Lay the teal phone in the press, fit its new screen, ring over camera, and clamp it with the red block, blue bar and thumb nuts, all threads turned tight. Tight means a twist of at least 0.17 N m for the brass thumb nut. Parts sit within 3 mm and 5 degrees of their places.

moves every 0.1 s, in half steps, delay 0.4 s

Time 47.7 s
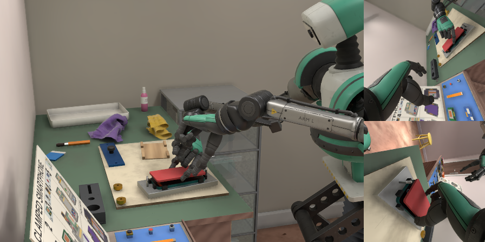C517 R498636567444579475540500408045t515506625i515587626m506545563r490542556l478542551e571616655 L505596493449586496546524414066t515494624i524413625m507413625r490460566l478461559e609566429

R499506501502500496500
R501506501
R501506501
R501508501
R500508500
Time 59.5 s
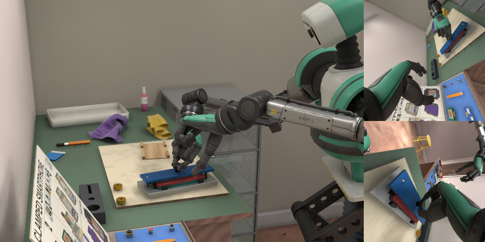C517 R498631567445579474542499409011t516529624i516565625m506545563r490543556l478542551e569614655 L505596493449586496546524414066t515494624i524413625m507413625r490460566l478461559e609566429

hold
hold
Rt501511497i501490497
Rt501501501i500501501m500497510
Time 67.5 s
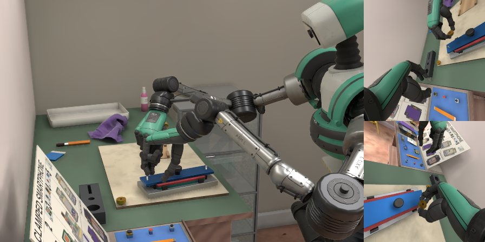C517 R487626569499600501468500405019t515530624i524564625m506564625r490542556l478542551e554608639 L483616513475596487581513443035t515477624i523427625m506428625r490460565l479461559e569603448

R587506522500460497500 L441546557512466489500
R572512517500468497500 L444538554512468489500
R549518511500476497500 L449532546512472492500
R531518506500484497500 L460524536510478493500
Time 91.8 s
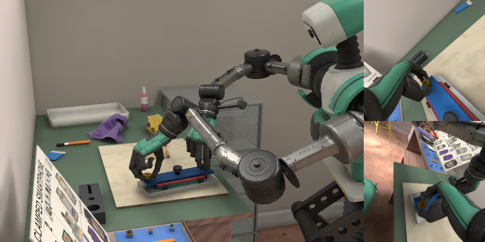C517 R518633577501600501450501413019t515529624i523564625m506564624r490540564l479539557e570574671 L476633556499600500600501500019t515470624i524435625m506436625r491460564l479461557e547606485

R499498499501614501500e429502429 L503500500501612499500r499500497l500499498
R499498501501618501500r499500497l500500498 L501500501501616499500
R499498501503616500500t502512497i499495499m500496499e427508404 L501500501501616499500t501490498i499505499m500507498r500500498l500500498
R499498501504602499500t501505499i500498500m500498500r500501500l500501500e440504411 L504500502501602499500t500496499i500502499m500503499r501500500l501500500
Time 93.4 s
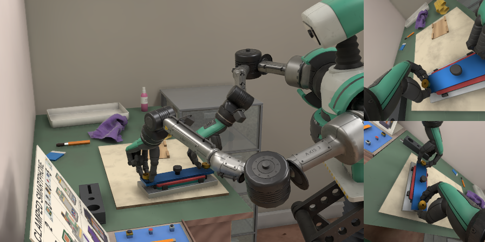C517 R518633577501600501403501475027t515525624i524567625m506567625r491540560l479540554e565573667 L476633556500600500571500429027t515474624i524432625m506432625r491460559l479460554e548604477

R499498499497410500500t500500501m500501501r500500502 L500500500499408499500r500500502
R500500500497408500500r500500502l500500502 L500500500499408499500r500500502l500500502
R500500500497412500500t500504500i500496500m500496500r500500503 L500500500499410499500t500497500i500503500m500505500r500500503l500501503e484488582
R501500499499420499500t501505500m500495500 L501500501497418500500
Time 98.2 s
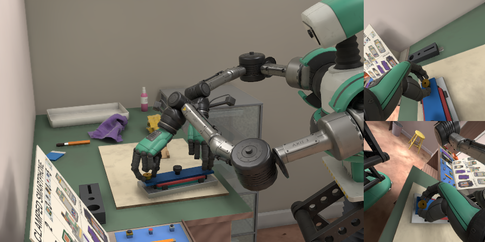C517 R518633577500600500515500401022t515528625i523566625m506565625r490540566l478539559e564578665 L476633556499600500578501562022t514471625i524434625m506435626r490460566l479461560e543603501

R501498499500590500500t502516496i498494499m499493498 L500498500501592499500t499488497r500500497l501499497
R501498499501592499500r500500497 L501500501501590499500t499487496i499507498m500507497r500500497l501500497
R500498500503596500500i499494498m500493497r500500497l500500498 L501500501503594500500l500500498
R499498499501602501500l500500498 L501500501501602499500m500508497r500500497l500500498
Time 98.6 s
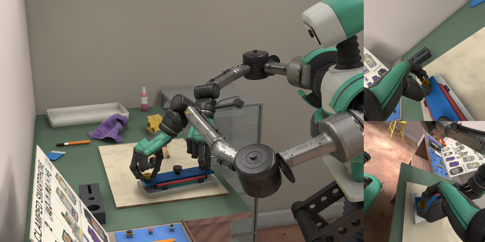C517 R518633577500600501465501406020t515529624i524565625m506564625r490540565l478539559e570574670 L476633556499600500599501516019t516469624i523434625m506435625r490460564l479461558e545603486

R499498499501608501500r500500497l500501498 L500498500501606499500
R499498499501610501500 L500500500501610499500r500499497l500499498
R497498500504612502500m500494498r500501497l500501498 L501500501503612500500
R497498500504614502500t502514496i499495499r500500498e427510404 L501500501503614500500t501488497i500505499m500507498l500500498
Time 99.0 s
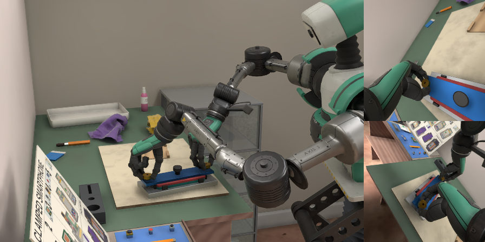C517 R518633577501600501420502440019t515530624i523565625m506563625r490540562l479539556e569573670 L476633556500600500592500461019t514469624i523435625m506435625r490460561l479460555e547603479

R497498500503604500500t501506498i500498499m500498499r500500499e440504408 L501498501503604500500t501494499i500502500m500503499l501500500
R499498501503586500500t500501500i500501500m500501500r500500502l500500501e456500425 L503498503501586501500t501500500i500499500m500499500r500501501l500500501
R499498501503538500500t501500500i500502500r500500502 L503500503500536500500t500501500
R500498500503480500500t501500500i500503500m500502500 L503500503500480500500t500501500i500498500m500498500
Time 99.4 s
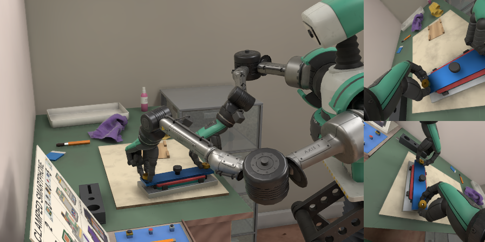C517 R519633577501600500402501521019t515529625i524564625m506563625r490541558l479541553e554576654 L476633556500600500531500405019t514470624i523436625m506436625r490459558l479459553e544600484

R501500501501430499500t501500500i500503500m500503500 L501500499497430500500t500500499i500497500m500497500
R501500501500402497500t501498499i500504500m500504500e552484580 L501500499499400501500t500500499m500497500
R501500501500390497500i500501500 L503500500499388501500i500499500
R501498501499388499500 L504498502501388501500t500502500r500500502l500500501
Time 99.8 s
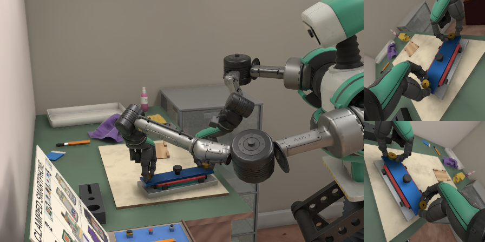C517 R518633577500600500421500562022t514527625i524565625m506564625r490540559l478541554e549576645 L476633556500600501486501401022t515473625i523435625m506435625r490460559l478460553e541595493

R503500503497390500500t500499500e570496574 L501498501500392500500i500499500m500499500r500500503l501502503e509502475
R501500501497394500500m500501500r500500502l501499503 L499500501500396500500r500500503
R501500501497398500500i500501500r500500504l501498503 L497498500500398500500t501501500l501501503
R500498500496404498500t500501500l500498503 L500498500501404501500r500500502
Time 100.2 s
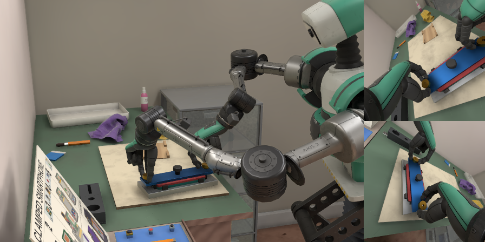C517 R518633576501600501400501507028t515525624i524569625m506568625r490540560l478541554e557573658 L476633556500600499545500411025t514473624i523433625m506432625r490460559l478459553e546601479

R499498501496410498500i500501501r499500503l500499502 L500498500499408501500r500500502l500500502
R497498500497410500500l500500502 L500500500497408500500r500500502
R499500499497408500500r500500502 L500500500499406499500r500500502l500500502e481494576
R499500499499410499500t500504500i500496500m500497500l500500502 L500500500499410499500t500498500i500502500m500503500r500500502
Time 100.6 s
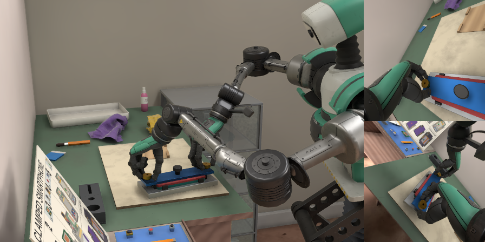C517 R518633577500600502427502431030t515524624i524568625m506569625r491540563l479539557e570573671 L476633556500600501596501471028t514475624i523432625m506431625r490460562l479461557e546602480

R501498499499418499500t500505500i500494500m500496500l500500501 L500500500497418500500t500497500i500503500m500504500
R501498499497434500500i500494500m500496500 L501500501497432500500m500504500
R501498499499462501500t500504500i500495500m500495500 L503500500499460499500t500497500i500503500m500505500
Rt500501500i500498499m501500500 Lt500497500i500503500m501500500
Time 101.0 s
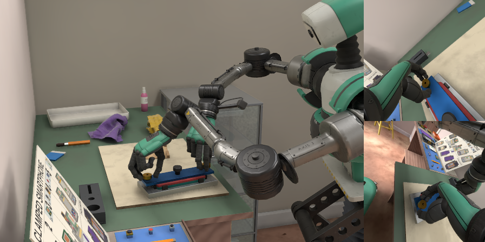C517 R518633577500600501482501402029t515525624i524569626m506569625r490540565l479539559e567575668 L476633556499600501594501534028t515475624i523432625m506431625r491460565l479461559e543602494

R500500500500498500500t500506498i499496498m500499499r500500499l500500499 Li500498501
Rt500512497i499493498m500496498r500500497l501500497 Li500501500m500503499
Rt500514496i499492498m499494498 Lt501493498i499503499m499506498r500499498l500500498
Rt500514496r500500497l501501497 Lt501492498i499505499m499507498r500500497l501500497
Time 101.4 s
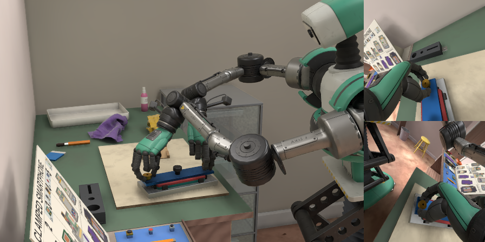C517 R519633577500600500520500402021t516528625i524564626m506564625r490540566l478539560e562578664 L476633556499600500574501567022t515472624i523435625m506435626r491460566l479461560e543601503

R500498500501516501500t501519494i498489497m500492497r500500497l501501497 L500498500500516500500t501487496i499507498m499509497
R500498500501540501500 L500498500500540500500t501487496i499508498r500500497l501499497
R500498500500566500500t501520493i498487496m500491497r500500497l500500498 L501498499500566500500t501485496i499509498m500509497r500500497e504502432
R500498500500586500500t501516495i498489497m499493498l500500498 L501498499501586499500l500500498
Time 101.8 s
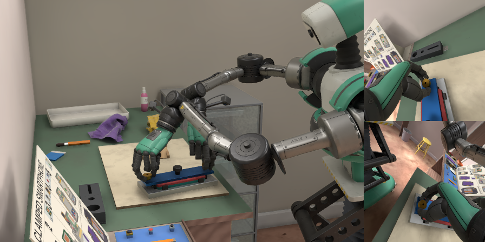C517 R518633577500600500520500402019t516530624i524564626m506564625r490540563l479539557e562578664 L476633556499600500574501567021t515470624i523434625m506435625r491460565l479461559e543601503

R500498500500594500500t502515496i498491497m499494498r500501497l500500498 L501500499501594499500t500487496i499507498m500508497r499500497l500500498
R500500500501592499500t502517495i498490497m500493497l500501498 L503500500501594499500t500485495i499508497m500509496l500500498
R500500500501584499500t502520493i498488496m500492496 L501500501503586500500t500482494i499510497m500510496r500499497l500499498e516496438
R500498500501572501500t503521493m500491496r499501499e497506497 L501498501503574500500m500511496r500499498l500499498
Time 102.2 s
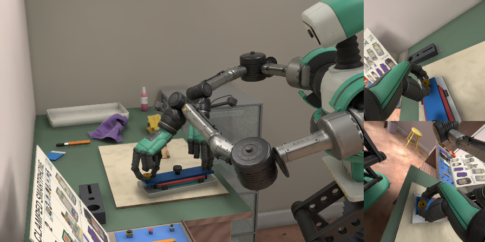C517 R518633577500600501488501401018t515530624i524563626m506563625r491540560l479540554e568576669 L476633556499600499592501540019t516470624i523435625m506436625r491460561l479460555e543602492

R499498499501552501500r499501499l500501499 L501498501503552500500t501482494
R497498500500528500500m500492497 Lr500499499l500499499
L501498501500506500500
Rr500502499
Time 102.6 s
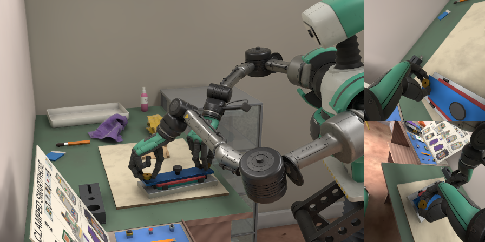C517 R518633577501600501433501426018t515530624i524563626m506563624r491541557l479541552e570574671 L476633556499600500598501479018t515469624i524436625m506436625r490460558l479460553e546601479

R500498500 L501498501500500500500r499499499l500499499
R500498500500502500500 L501498501501504499500
R500498500500522500500 L501498501501524499500
R500498500501546501500t502515495i498492497m499495498 L501500501500546500500
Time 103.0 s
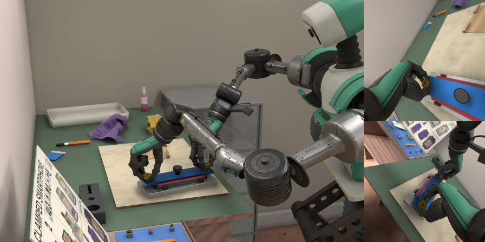C517 R518633577501600501421501439018t515529624i524562625m506563624r490542556l478541551e569575670 L476633556499600500593501462018t514469624i524436625m506436626r490459557l478459551e547601478

R500498500503572500500t503517495i498491497m499494498e461500465 L501500501500572500500
R500498500503590500500t503515495i498492497m500495498 L503500500501590499500
R497498500503598500500t503517495i498490497m500494498 L500500500501598499500
R499498501503598500500t503520494i498489497m500493498e435504424 L501500501503598500500t504482494r500499500
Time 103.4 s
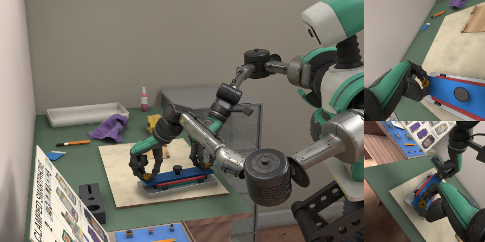C517 R518633577501600501415501447018t515530624i524562625m506563625r490543556l478541551e568575669 L476633556499600500588501453018t514469624i524436625m506436626r490458556l478458551e547601476

R500498500503586500500t503522493m500492497 L501500501503586500500
R500498500503568500500 L501498501503568500500
R500498500503538500500 L503498503500538500500
L504498502500516500500
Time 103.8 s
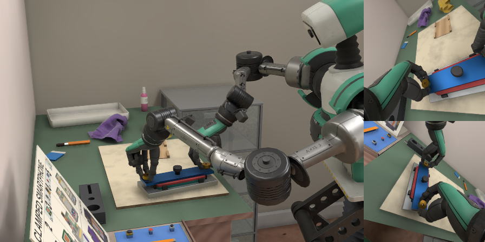C517 R518633577501600501400501505018t515529624i523562625m506562625r490543556l478541551e557576658 L476633556500600500545500411018t514470624i524436625m506436625r490458556l478458551e545599479

L504498502
hold
hold
R500498500500502500500 L501498501500500500500
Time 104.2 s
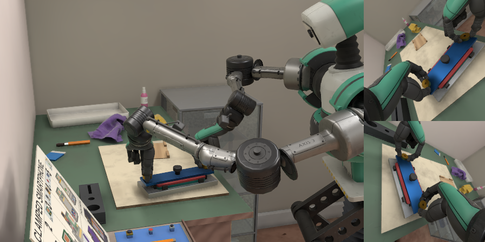C517 R518633577501600501410501544018t515529624i523562626m506562625r490543556l478541551e551578650 L476633556500600502507502400018t515471624i524437625m506437625r490457556l478458551e543597486

hold
hold
hold
L500498500500500500500
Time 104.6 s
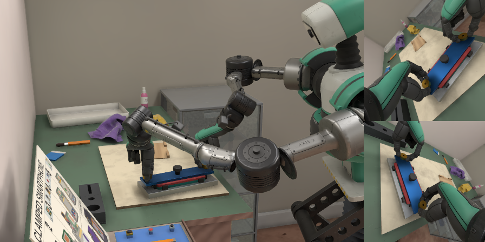C517 R518633576501600501410500544018t515529624i523562626m506562625r490543556l478541551e551578649 L476633556500600502506502400018t515471624i524437625m506437625r490457556l478458551e543597486

hold
hold
hold
R499498501499496499500t503516496i499492498m500495498 L503500500499496501500t501486496i499506498m500506497
R499498501499490499500t501505499i500498499m500498499 L504500502497490500500t500496499i500502499m500502499
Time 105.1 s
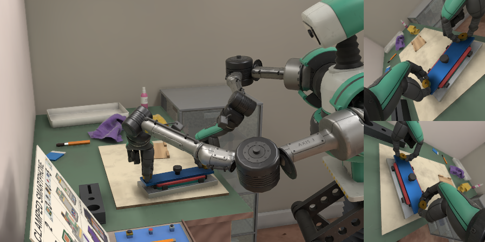C517 R518633576501600501410500545018t515529624i523562626m506562625r490543556l478541551e551578649 L476633556500600502506502400018t515471624i524437625m506437625r490457556l478458551e543597486

R500498500499472499500t500499500i500501500m500501500 L504500502497472500500t500501500i500499500m500499500
R500498500499450499500i500502500m500502500 L503500500499450499500t501501500i500498500m500499500
R501498501499424499500t500499500i500502500m500502500 L501500499499426499500t502501500i500497500m500498500
R503500500499408499500t500499500i500503500m500503500e558490572 L501500499499408499500t502502500i500497500m500498500
R504500502496400498500t499497499i500506500m500504500r500499502l500499501 L501500501497400500500t501503500i500497500m500497500
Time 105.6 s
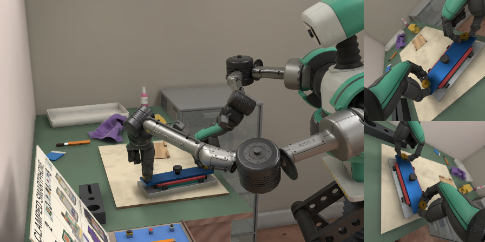C517 R518633577502600501407501537020t515527625i524563626m506563625r490543556l478541551e552577652 L476633556500600501514501401021t514472624i524437625m506436625r490457556l478458551e544598484

R501500501496398498500m500504500r500498503l500499503 L501498501499398499500t500502500
R501500501496400498500t500499500i500503500r500498507l501497504 L499498501499398499500
R500500500496402498500r500500504l501499505e536492532 L497500500499400499500m500499499r500500503l500501501
R500500500494406500500r500500502 L497500500499404499500i500499500r500501504l501502505
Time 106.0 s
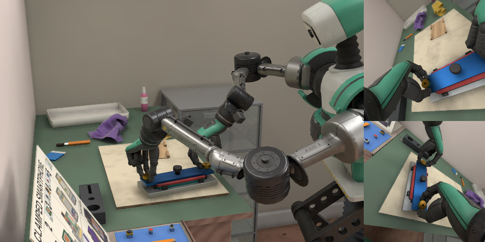C517 R518633577502600502402502479026t515525625i524567626m506566625r490543556l478541551e563576664 L476633556500600500567500425026t516474624i524433625m506433626r490457556l478458551e547600476

R500498500494408500500r500500502l500500502 L500498500499406499500m500499500r500504505l500502504
R500498500496408498500l500500502 L500498500496404498500r500502505l501502506e480492572
R500500500497406497500t500501500i500498500r500499504l500500503 L499500501496402498500r500501505
R501500499496412498500t500506500i500494500m500496500r500499503 L497500500496410498500t500496500i500504500m500505500r500500504l501500504
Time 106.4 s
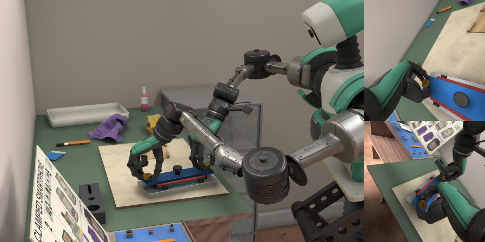C517 R518633577502600502438503422030t515524625i524569626m506569625r490542562l479539556e570575671 L476633556501600501599499485029t515475624i524432625m506431625r490458558l478459552e546601481

R501500499496424498500i500494500 L500500500497426497500r500500503
R501498499497462500500t500505500i500494500m500496501 L501498499499464499500m500505500
R501498499500510500500t500500499m500495500 L503498500500510500500t500502500i500504500m500505500
R501500499503552500500t500505499i499497499m500499500e525482523 L501500499500552500500t500502500m500501500e504500449
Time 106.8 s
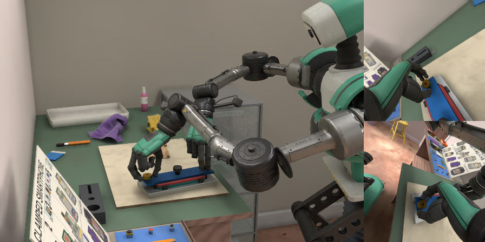C517 R519633577502600501497501400027t515526625i524567626m506568625r490541565l478539559e566578667 L476633556501600501588498548028t515475624i524432625m506431625r490460565l479461558e542600496

R500500500504578502500t500514496i499494497m500496497r500500498l501500498 L501500499500578500500t500499500i500501500m500501499
R500500500503590503500t502522493i498491496m499493496r500500497 L503500500501590501500t500492498i499501499m500504498r500500499l500500499
R501498501501592501500t502522493i498489497m499491496l501500497 L503500500503592500500t501486497i499504499m500506498r500500497l500500497
R500498500500592500500i498489497r500500497 L501500501503592500500t501482495i499508498m500509497
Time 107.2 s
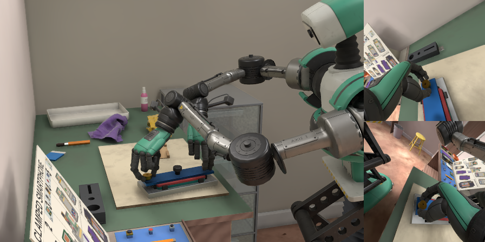C517 R519633577503600501498501400021t515527624i524563626m506564626r490540566l478539560e565579667 L476633556502600501587498549023t515475624i524436625m506436626r490460566l479461559e542600497

R500498500501592501500r500500497l501500497 L500498500503592500500t501482495i499510497m500510496r500500497e514494442
R500498500501584501500r500500497e482494484 L501498501504584502500t501482494r500500497l501499498
R499498501501570501500r500500497l500500498 L501498501504570502500l501499498
R499498501501548501500r500500497l500500498 L501498501501546501500m499510496r500500497l501499498
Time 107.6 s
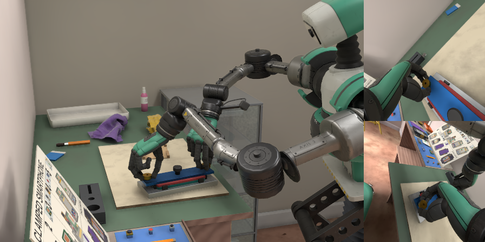C517 R519633577502600501440502420018t515530624i524563626m506564625r490540563l479539557e570575671 L476633556502600500599498488019t516471624i524436625m506437625r490460564l478460557e545601482

L501498501500522500500t501485496i498507498m499508497r500500497l500500498
Rr500501498l500501498 Lt501489497i499506498m500507497l500500498
R499498501 Li499506498m500507497r500499497l500500498
Ll500499498
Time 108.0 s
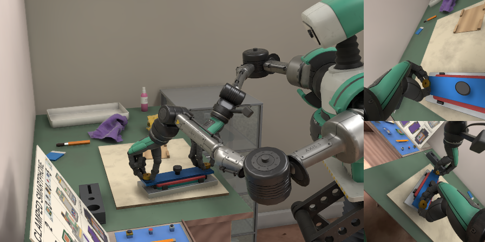C517 R519633577501600500409501458018t515530624i524563626m506564625r490540559l479539554e567575668 L476633556500600500582500443018t515470624i524437625m506437625r490460561l479460555e547600476

R499498501500506500500r499501499l500501499 L501498501500504500500t501485496i499507498m500508497
R499498501501526499500 L501498501500524500500t501483494i498508497m500509496r500499499l500499499
R500498500501550499500 L501500501501550501500t501482494i498509497m500510496
R500498500503574500500r500501499l500501499e452496452 L500500500503576500500r500498499
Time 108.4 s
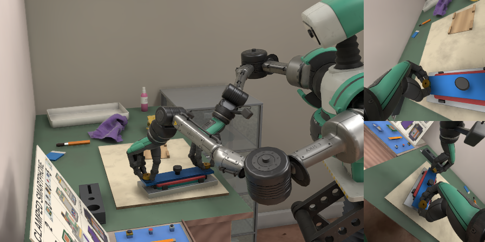C517 R519633577501600501408501460018t515530624i524563626m506564625r491541557l479540552e566575668 L476633556501600500580500441018t515471624i524437625m506438625r490459557l478459552e547600476

R500498500503590500500 L501498499503590500500t501485496i499507498m500508497
R499498501503598500500 L501498499503598500500t501483495i499508498m499509496
R500498503503596500500e444508418 L500498500503598500500t501482494i499509497m499510495
R501498501506584500500e454498425 L501500501503584500500
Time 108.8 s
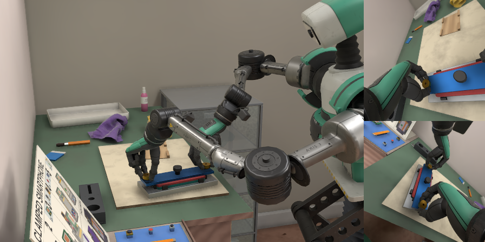C517 R519633577502600500401502483018t516530624i524563626m506564625r490542557l478541551e563575665 L476633556500600500565500424018t515471624i523437625m506438625r490459556l478458551e547599476

R501498501504564499500e469484441 L501498501501564501500m500510496
R501498501503536500500 L503498500500536503500
Lt500489497i499506499m500506498
R503498503500502500500 L501498499500502500500
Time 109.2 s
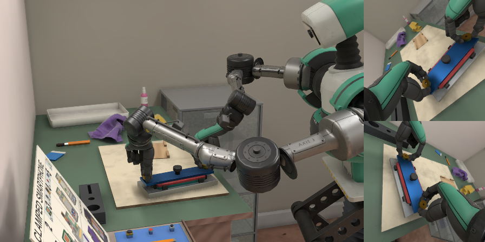C517 R519633577502600500412502547018t516530624i524563625m506564625r490542556l478542551e552576651 L476633556502600501504501400018t515470624i524437625m505438625r490457556l478458551e543597485

L500498500t501488497i499506498m500507497
Lt501485496i499508497m500509496
Rt501519493m500493497r500501500
R501498501t500509498i499495499m500496499e500492500 Lt500493498i499504499m500504498
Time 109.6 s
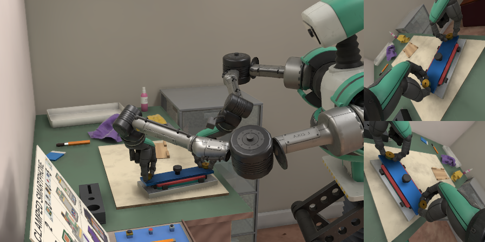C517 R519633576502600501424501565018t515530624i524563625m506564625r490542556l478542551e548574643 L476633556501600501482501402018t515471624i524437625m505438625r490457556l478458551e541593494

R501498501500496500500t500499500i500501500m499500500r500499500e501484504 L501498499500496500500t500501500i500500501m500499500
R501498501500478500500m500501500r500499500e508470517 L501498499500480500500t500501500i500499500
R503498503499454499500t500499500i500502500m500502500 L500500500497456500500t500502500i500498500m500498500
R501498501497428497500t499499500i500502500m500503500 L500500500497428500500t500502500i500498500m500498500
R503500500496404498500t499497500i500503500m500504500 L501500501497404500500t500503500i500497500m500497500
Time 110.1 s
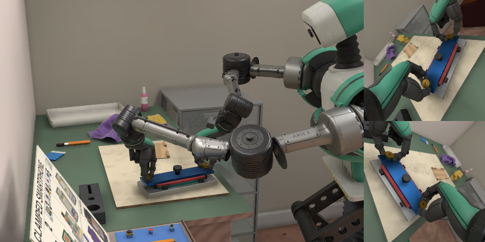C517 R519633576502600501424501565019t516530624i524563626m506564625r490543556l478542551e548574643 L476633556501600501482502402018t515471624i524437625m505438625r490457556l478458551e540593494

R503500500496390498500t499497500i500503500m500502500 L503498500497392500500t500502500i500497500m500498500
R503500500496388498500l500500501 L503498503499390499500m500498500
R501498501494392500500i500502500r500500502e570502574 L503498503499394499500m500498500r500503503l500500503
R501498501494394500500l500499502 L500500503499396499500m501498500r500502506l501502505
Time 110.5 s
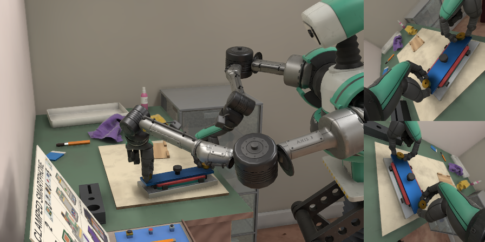C517 R519633577503600501406502535024t516527625i524566626m505566625r490542556l478542551e554570654 L475633556501600500519500402024t515473624i524434626m505435625r490457556l478458551e544598482

R500500500494398500500i500501500 L499498501497400500500r500501505l500501503e488492522
R500500500494404500500m501501500r500500503l501498503 L499498501497406500500r500500503l501502505
R499498499494410500500r500500503 L497498500497410500500r500500502
R499498499494412500500l501499502 L499500499497410497500r500500502
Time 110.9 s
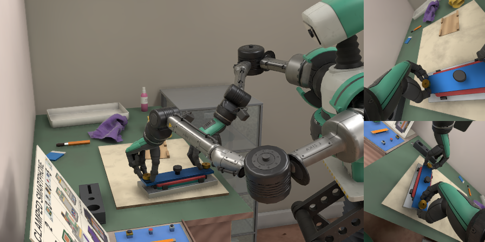C517 R519633577503600501408503461029t516525625i524569626m505568625r490542557l478542551e567570668 L476633556502600500581498441028t515475624i524431625m505432625r490459558l478458553e546599476

R499498499494412500500r500500502l500500502e483534488 L500498500497408497500r500500502l500500502
R500498500496412501500t499504500i500496500m500497501r500498506l500499505 L500498500496410498500t500498500i500504500m500503500r500500503
R501500499497418500500t499506500i500494500m500496501 L501500501496418498500t500497500i500505500m500505500
R500498500497436500500i500494500m500495500 L501500501496438498500i500505500e493488565
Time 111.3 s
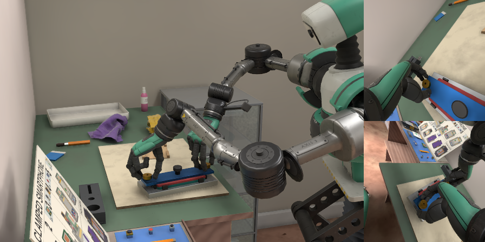C517 R519633577503600502451503413029t516524625i524569626m506569625r490542560l478540554e569572670 L476633556502600501600498502029t515475624i524431625m506431625r490460563l479461558e543599485

R500500500497482500500t500505500i500495500m500494500 L501500499497484497500t501501500i500505500m500505500
R500498500500530500500t500506498i500497499m500497498r500501499 L501498499499530499500t501498500i500502500m500501500
R501500499503568500500t501514496i499494498m500494497r500500497l501501498 L501500499501566499500t502488497i499505498m500504498r500500498l500500498
R500500500504586502500t502521492i498491496m499490495 L503500500503584500500t502480495i498507497m500507497r500500497
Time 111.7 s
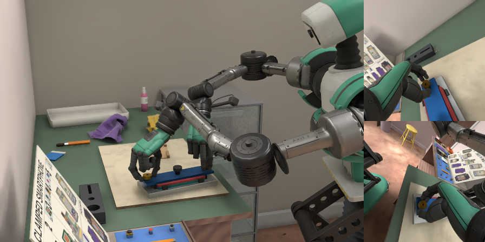C517 R519633577502600501502501400024t515527625i524566626m506567626r490540565l478539559e565577666 L476633556502600501585498552025t514474624i524434625m506433625r490460565l479461560e542598497

R500498500501592501500t502518494i498492497m499491496r500500497l501501497 L500500500503592500500t501480494i498509497m499508496l501500497e515502420
R500498500501592501500t502519494i498491497m500490496r500500497 L500498500504594502500i499510497m499509496r500500497
R500498500503592500500t502519494m500489496r500500497l500500498 L500498500504594502500r500500497l501499497
R500498500503588500500i499490497r500500497l500500498 L500498500504590502500t500481494i499511497m500509497
